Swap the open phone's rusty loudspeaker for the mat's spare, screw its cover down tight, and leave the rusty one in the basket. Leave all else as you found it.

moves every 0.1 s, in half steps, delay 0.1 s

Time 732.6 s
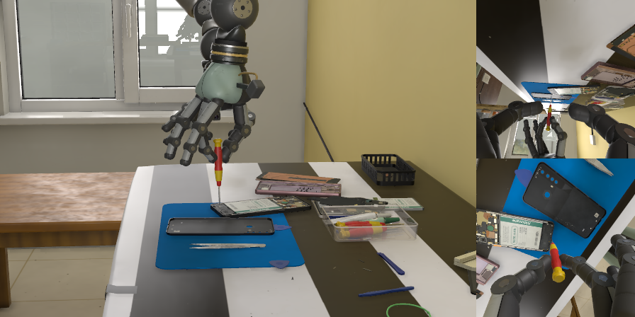C513 R492566527489599496428489431006t500488644i523578645m500511646r477578645e512450472 L492571579503571429600500504029t500524629i523398629m500477631r477397629e438466653

R497498497499384502500e493504527
R496500494499384502500e495516517
R496500494500386500500e499518508
R497496497500386500500e498504510
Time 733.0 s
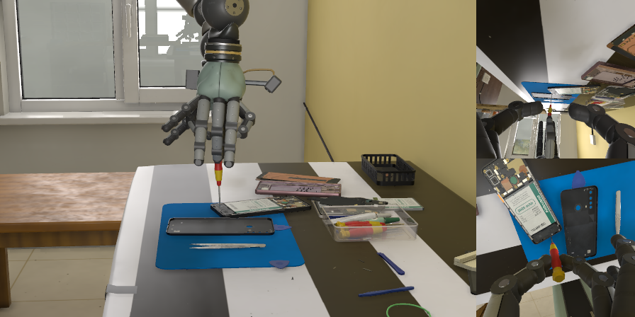C513 R491566527496599489505489401006t500488644i523578645m500511646r477578645e510448478 L492571578503571429600500504029t500524629i523398629m500477631r477397629e438466653

R499496497498386499500e499508506 Le503500499
R498500495498384499500e501518498
R498500495499384502500e506512485
R500498496499384502500
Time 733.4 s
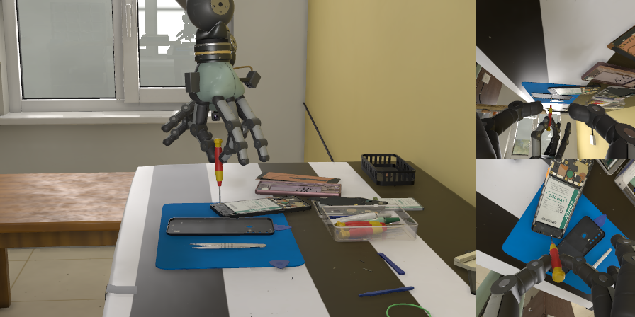C513 R491566526506599490579489439006t500488644i523578645m500511646r477578645e510451479 L492571579503571429600500504029t500524629i523398629m500477631r477397629e438466653

R502498496500386500500
R499500497500414500500
R499498497500462500500
hold
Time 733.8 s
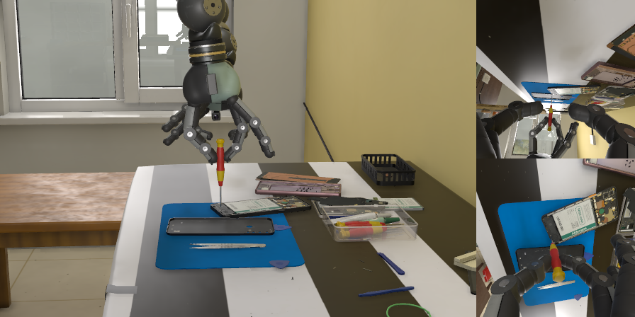C513 R492566526512599497598489515006t500488644i523578645m500511646r477578645e510447478 L492571578503571429600500504029t500524629i523398629m500477631r477397629e438466653

R499498497500500500500
hold
R499502497
R499506497
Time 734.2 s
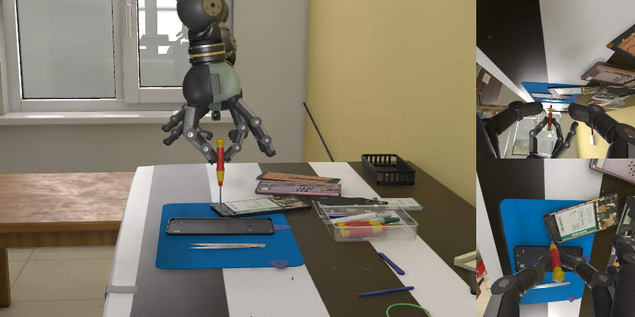C513 R492566526512599497598489516006t500488644i523578645m500511646r477578645e510447478 L492571579503571429600500504029t500524629i523398629m500477631r477397629e438466653

R499508497
R499508497
R499506497
hold
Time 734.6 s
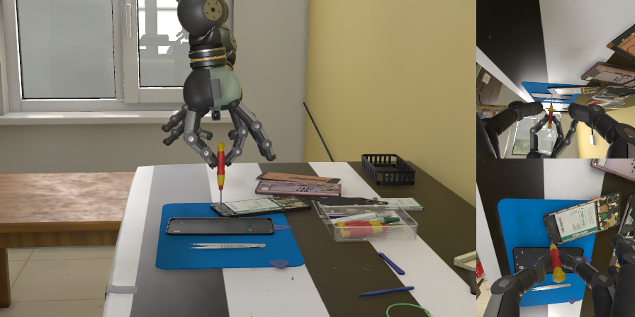C513 R492568526512599497598489516005t500488644i523578645m500511646r477578645e510448478 L492571579503571429600500504029t500524629i523398629m500477631r477397629e438466653

hold
R496504498500546500500
R496504500500596500500
R495504502503614499500
R496504500501616498500
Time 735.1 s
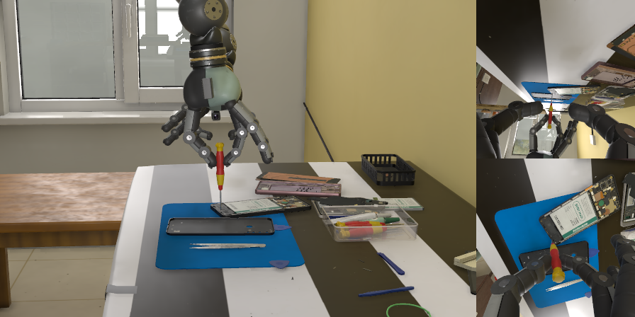C513 R492568526510599493598489482005t500488644i523578645m500511646r477578645e510451478 L492571578503571429600500504029t500524629i523398629m500477631r477397629e438466653

R497504501500616500500
R497504501500616500500
R497504501501616498500e504534486
R500504500501618498500e504516486
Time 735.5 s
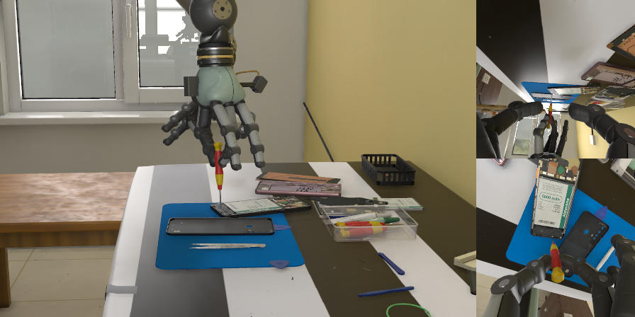C513 R491568527502599488551489415005t500488644i523578645m500511646r477578645e511459475 L492571579503571429600500504029t500524629i523398629m500477631r477397629e438466653

R500504500503618499500
R500504500503616499500e507510475
R501504498500618500500
R502504496500616500500
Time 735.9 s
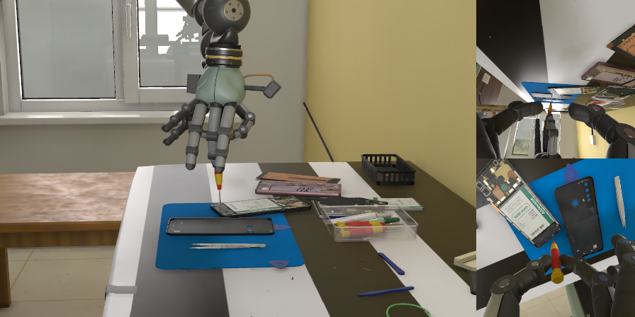C513 R492568527493599492467490406005t500488644i523578645m500511646r477578645e512462470 L492571578503571429600500504029t500524629i523398629m500477631r477397629e438466653

R501504498502616501500
R502504496500616500500e503536453
R501504494500616500500e502522460
R500504496501616498500e502510464
